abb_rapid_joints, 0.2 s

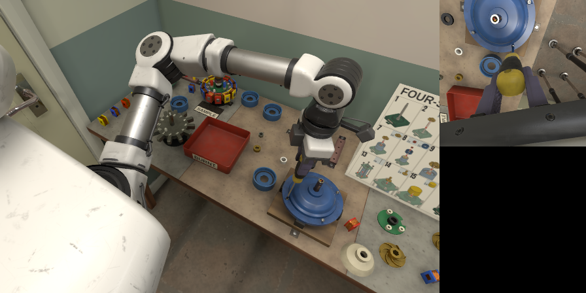R joints -24 112 74 110 63 96 -27, 582 -251 1027, -1 0 -100, -89 -45 1, 30. Torso joints 573. Base. Camera 199 -266 1499, 54 34 -77, 53 -85 -1
MoveAbsJ [-24.4,112.0,74.3,110.3,63.4,96.2,-27.3], vmax, fine, tool0;
g_MoveTo 29.9;
Set_torso [572.6];
Set_base [0.0,0.0,0.0];

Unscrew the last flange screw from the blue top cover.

MoveAbsJ [-24.3,112.7,74.8,110.4,63.0,95.8,-57.2], vmax, fine, tool0;
g_MoveTo 20.3;
Set_base [0.0,0.2,0.0];
